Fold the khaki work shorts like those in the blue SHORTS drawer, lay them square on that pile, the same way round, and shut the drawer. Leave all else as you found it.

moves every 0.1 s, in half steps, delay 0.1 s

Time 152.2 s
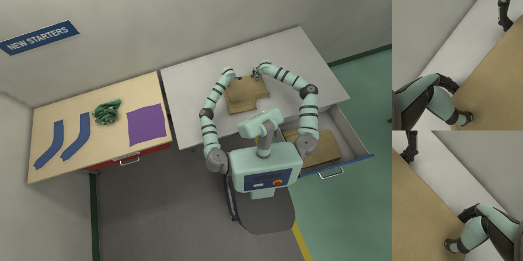C567 R567792466502599485485515598028t513521603i517559604m504565604e624743397 L518792460501599485509485402044t513486604i518431605m503429605e479762383

R502504495t500507499i500493499m500493500 L501500494t502473492i499520496m500512498
R503506493t500501500i500496500 L499500493t502482494i500514497m500510499
R501506492t500498501i500499501m500500501 L499502493t501492498i500507499
R501506494t499494502i500502501m500502501 L501502494t500499501i500503500
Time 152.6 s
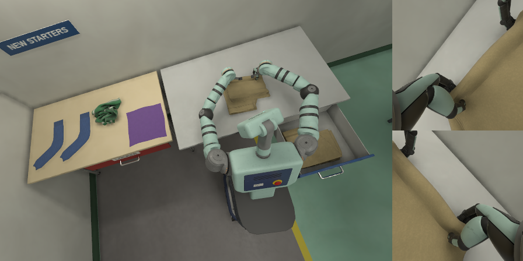C567 R567792465502599485485515598016t514528602i518556604m504557604e625743397 L518792459501599484509484402009t514466600i517447603m503442603e479763382

R501506494t499491502i500504501m500503501 L501502492t500503502i500501501m500501501
R501506492t499493502i500502500m500500501 L500504491t499509503i500498501m500500501
R501508492t499492502i500501500 L499504493t499513503i500496501m500499501
R501508492t499497502i500498500m500497500 L501502494t499511503i500498501m500501501
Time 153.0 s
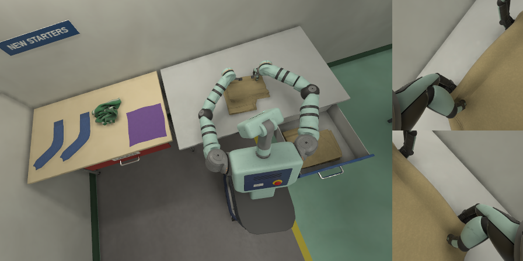C567 R567792464502599485485515598023t513524603i518559605m504559605e625742397 L518792458501599485509484402013t514469602i517445605m503442605e478763382

R501506492t500503500i500497500m500498499 L501502494t499510503
R503506493t501515496i500489498m500495498 L501502492t499504502i500502500m500502500
Rt503525490i499482494m500491496 L501504492t500498500i500504499
R502506495t503526489i499482493m500490497 L501504494t501486496i500511497m500505498
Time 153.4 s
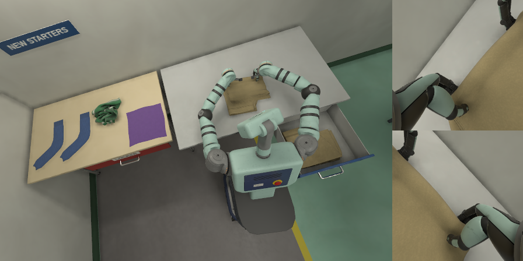C567 R568792463502599485485515598015t513527603i518555605m504556604e626742397 L518792457501599484509484402018t513474604i517444605m503443605e477764382

R501508494i499484494 L499504493t503477491i500517494m500509497
R502508495m500494498 Lt503475488i500517493m500509496
R502508495t503520491i500486495m500493498 L500504496t503477489i499515494m501507497
R502508495m500492498 L500504496m501507497
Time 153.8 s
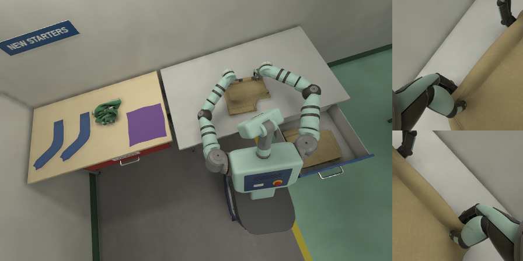C567 R568792463502599485485515598005t513534601i517551603m503552603e627742397 L519792456501599484509484402006t513468602i518450604m503448603e477764382

R502508495t503521490i500484494 L498504495m500507498
R501508492m501491497 L499504493t503478489i500516494
L499504493m500507498
R501506494i498483493m500491496 L499504493t503477489m501508497
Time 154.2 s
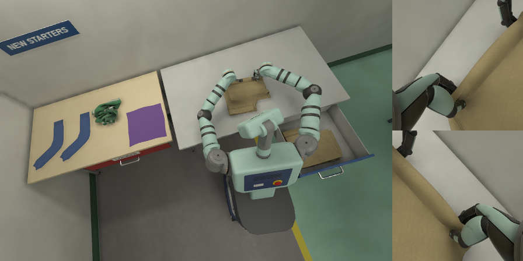C567 R568792462502599485485515598005t514534602i519550604m504552604e628742396 L519792455501599485509484402005t513467602i519450604m503449604e476764382

Rt502522489 L498504495i497516493
R502506496m500491496 Lm500509497
Li498517493
Lt503477489
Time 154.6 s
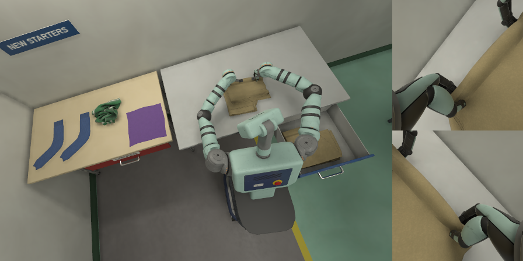C567 R568792461502599485485515598004t513534602i517551604m503551604e628742396 L519792455502599485509484402004t513466602i515450604m504450604e476764382

hold
Lt502476488i498517492m500509496
hold
hold
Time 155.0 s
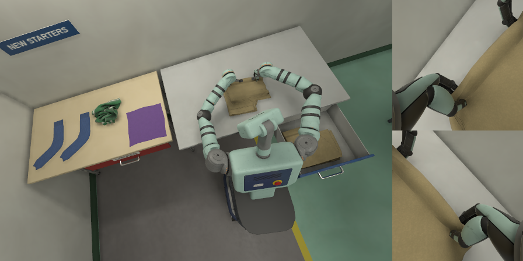C567 R568792461502599485485515598004t513534602i516551604m504551604e628742396 L519792455501599484510484402003t515467603i522452604m503450604e476764382

Lt501475488i494516493
R503502497 L501502498
R503496497 L502494496500498500500
R502488496498500499500 L501486494t501475487i495518492
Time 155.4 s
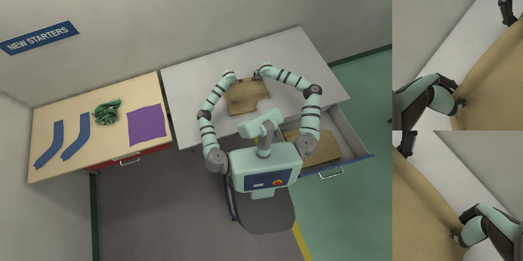C567 R568791461502599485485515598004t513534602i516550604m504551604e628742396 L519791455501599484510484402003t515466603i521451605m502450604e476764382

R502474495m500491496 L500474491m501509496
R502462490i500483493 L500462489500498500500
R501456487t503523489 L502456486m501510496
R501456487m500492497 L503454484i492515493
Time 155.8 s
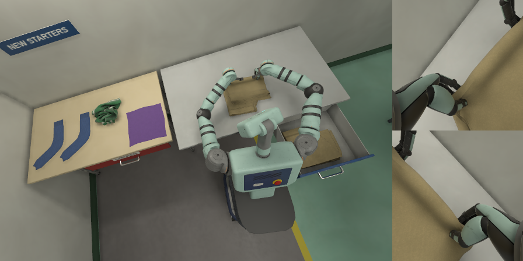C567 R568785460503599485485516598004t513534602i515550604m503550604e629738396 L519784453502599484511484402003t516467603i525453604m503450605e475761382

R501456487498502499500i501483493 L501456483t501474486
R502456486m501491497 L501458483
R501456483500500500500t504524488i502482493 L502458481500500500500t501473486
R503456479 L503456479
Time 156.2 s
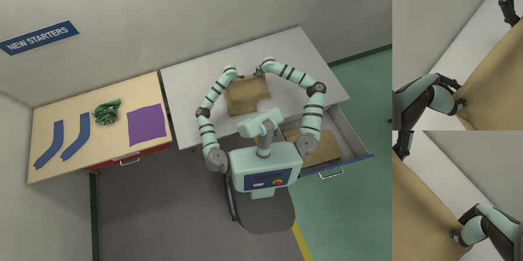C567 R569775457502599484485516598003t513533603i515550604m504549604e630733394 L520775450502599485511485402003t516467603i525453604m503450605e475756382

R503456477503500499500i502482492m500491496 L502458477502500501500
R502458477t503525487i499482492 L502458475503500499500m501510495
R502460475502500501500 L505460474503500499500
R505460474502500501500t502526487 L502460475
